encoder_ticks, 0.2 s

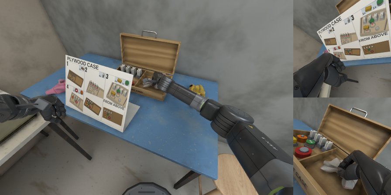R joints 69 14 -73 60 16 -40 72, 732 -43 54, 39 22 -90, 92 -5 38, 0, tips 14 36 126, 22 51 126, 4 51 127, -10 43 56, -22 42 51. L joints 73 92 -64 138 65 -70 56, 373 342 177, 0 0 -100, -100 -8 0, 17, tips 15 -31 124, 21 -63 125, 4 -63 125, -13 -63 122, -28 -65 109. Torso joints 251. Base. Head 0 42. Camera 114 2 560, 69 0 -72, 0 -100 0
2832,2212,1222,2728,2229,1592,2871,0,14,36,126,22,51,126,4,51,127,-10,43,56,-22,42,51,2884,3093,1324,3615,2784,1248,2680,17,15,-31,124,21,-63,125,4,-63,125,-13,-63,122,-28,-65,109,251,0,0,2048,2048,2525

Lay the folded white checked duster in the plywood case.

2820,2215,1223,2748,2234,1574,2874,0,18,67,114,20,38,120,4,37,118,-10,43,56,-22,42,51,2884,3093,1324,3615,2784,1248,2680,18,15,-30,125,21,-63,125,4,-63,126,-13,-62,122,-28,-65,109,251,0,0,2048,2047,2526
